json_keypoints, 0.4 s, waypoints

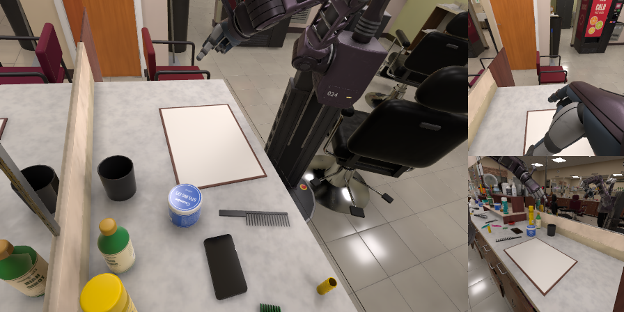R 331 -487 354, 10 -61 -78, -99 -3 -11, 61, tips 13 -11 103, 13 89 104, 5 37 63, -8 33 56, -18 32 51. Camera 939 -402 622, -70 6 -71, -8 98 17
{"arm": {"points": [318.1, -413.0, 448.2, 370.6, -485.6, 358.7, 290.4, -487.9, 350.0], "thumb": [12.7, -10.6, 103.2], "index": [12.9, 88.8, 103.9], "middle": [4.7, 36.6, 62.7], "ring": [-8.5, 33.2, 55.8], "little": [-17.9, 32.3, 50.8]}}

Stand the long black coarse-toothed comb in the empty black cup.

{"arm": {"points": [340.0, -442.2, 429.8, 382.8, -473.0, 314.7, 311.5, -508.6, 325.9], "thumb": [12.5, -10.3, 103.3], "index": [12.8, 88.9, 104.2], "middle": [4.7, 36.6, 62.6], "ring": [-8.5, 33.3, 55.7], "little": [-17.7, 32.2, 50.6]}}
